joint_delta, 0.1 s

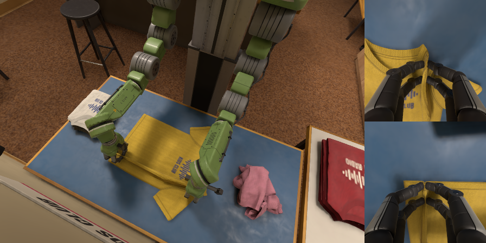R joints -2 7 56 32 141 117 -38, 576 -178 834, 0 0 -100, -100 -1 0, 0, tips 18 -8 144, 18 7 143, -18 8 144, -18 -8 144. L joints -1 11 37 54 134 128 -43, 570 187 833, 1 0 -100, 100 2 1, 1, tips 18 10 144, 18 -8 143, -18 -9 143, -18 8 143. Torso joints 718. Base. Camera 754 165 1615, -50 -18 -85, -42 91 6

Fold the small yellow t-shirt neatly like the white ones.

R500503495498502498502500t500520489i500471482m500470482r500530481 L500503496497501498501499t500481490i500529483m500530482r500470482 B500500500
